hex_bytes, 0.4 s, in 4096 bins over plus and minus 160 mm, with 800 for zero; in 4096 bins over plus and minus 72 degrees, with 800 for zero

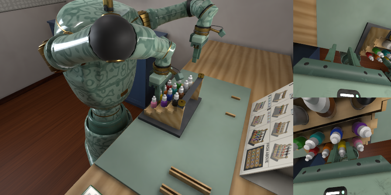R 63 445 569, 0 100 0, -53 0 -85, 24. L 250 360 766, 0 100 0, -52 0 -85, 36. Base. Camera 1347, 1 63 78, 100 -2 0

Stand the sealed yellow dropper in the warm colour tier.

808800858800800800ABE800800800800800800ABE800800800
